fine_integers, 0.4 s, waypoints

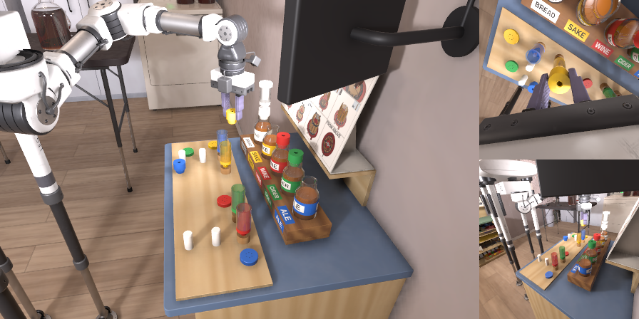R 681 193 196, 0 0 -100, 82 -58 0, 31. Base. Camera 674 -652 606, 3 83 -56, 100 -3 1
68136,19291,19620,27886,14409,61,3150,0,0,0

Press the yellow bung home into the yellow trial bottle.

77160,20039,20620,26294,17036,75,2971,37,10,-1
